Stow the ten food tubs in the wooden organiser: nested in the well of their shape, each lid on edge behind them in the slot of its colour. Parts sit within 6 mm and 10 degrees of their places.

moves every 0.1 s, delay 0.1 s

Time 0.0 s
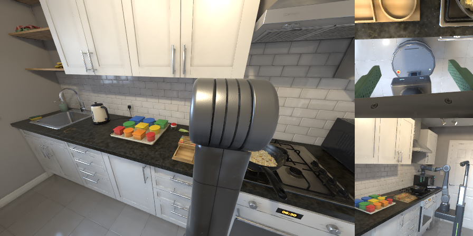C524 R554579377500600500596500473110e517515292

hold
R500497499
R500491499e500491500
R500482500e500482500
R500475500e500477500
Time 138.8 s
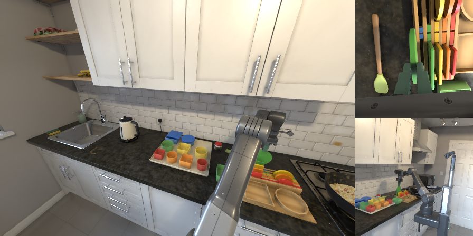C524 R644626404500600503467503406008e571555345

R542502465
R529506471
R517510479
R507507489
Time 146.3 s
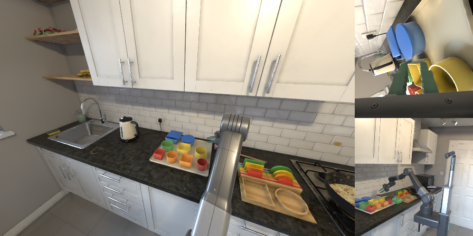C524 R558636453429546553531588465020e556556357

R465505521510491504500
R476507515506494503500
R488504508
R495501502
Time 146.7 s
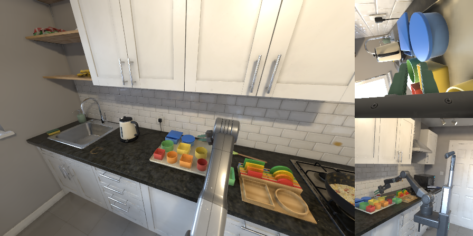C524 R543639463419535548530594482020e553564365

R499498499501500500500
hold
R500500499
hold
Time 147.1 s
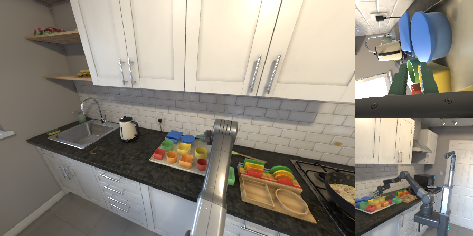C524 R541639464419534548529594483020e553565366

hold
R501499499
hold
hold
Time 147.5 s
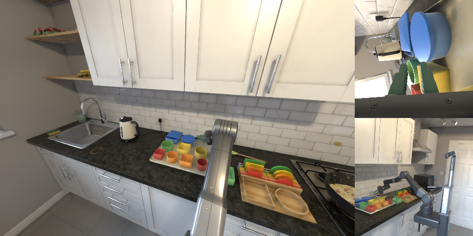C524 R542639464419534548529594483020e553565366

hold
R500508504
R500517510
R498522514
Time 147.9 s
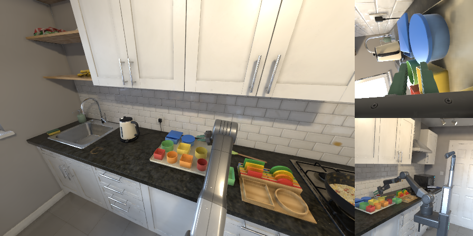C524 R542642465419534548530594483020e553567367

R496520514
R493516512
R491512510
R490507507
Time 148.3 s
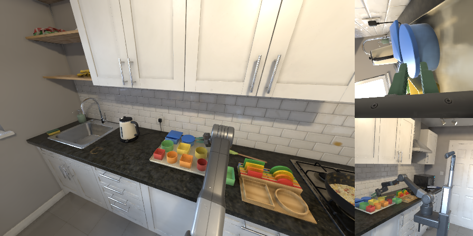C524 R540650471419534547529594483020e553575372

R491506505
R492503505
R493502504
R496499501
